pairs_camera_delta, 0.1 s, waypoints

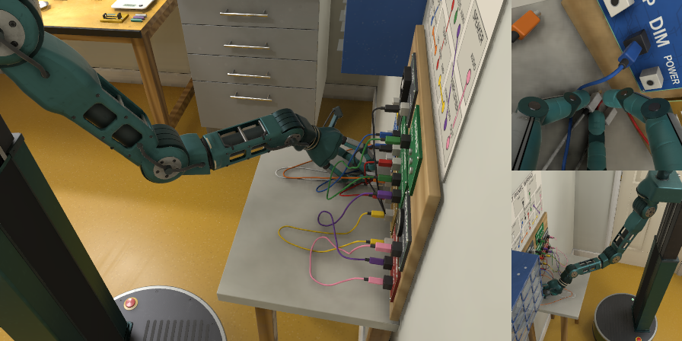R 258 -2 1024, 86 47 19, 4 32 -95, 17, tips 0 -17 152, 14 8 153, -14 8 153. Camera 746, -6 -72 -69

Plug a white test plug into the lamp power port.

position x=+2 y=+5 z=+2 rotation rx=-0.4 ry=-0.1 rz=+0.1 grip=-9 thumb thumb_x=+0 thumb_y=+5 thumb_z=+0 index index_x=-5 index_y=-3 index_z=+0 middle middle_x=+5 middle_y=-3 middle_z=+0
